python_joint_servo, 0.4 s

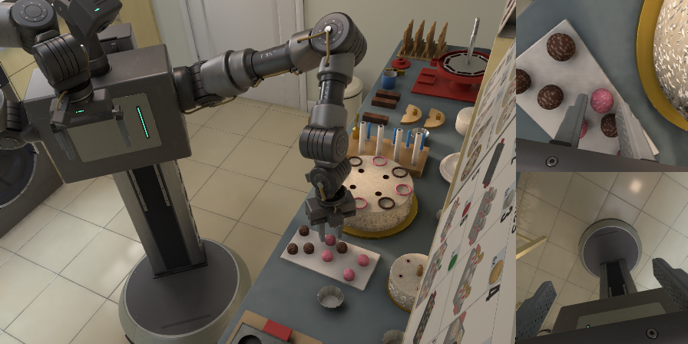R joints 155 5 -100 110 -54 58 -150, 317 0 1201, 0 0 -100, 0 -100 0, 110. L joints -46 126 21 112 -52 12 136, 440 475 882, 0 0 -100, 1 100 0, 33. Torso joints 673. Base. Camera 1135 226 1758, -74 10 -66, 22 97 -10
right.servo_j([2.702, 0.080, -1.753, 1.926, -0.935, 1.004, -2.624])
right.gripper.move(0.110)
left.servo_j([-0.808, 2.207, 0.360, 1.952, -0.911, 0.202, 2.381])
left.gripper.move(0.033)
torso.move(0.673)
base.move(0.000, 0.000, 0.000)

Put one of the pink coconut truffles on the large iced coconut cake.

left.servo_j([-0.851, 2.206, 0.363, 1.945, -0.883, 0.173, 2.381])
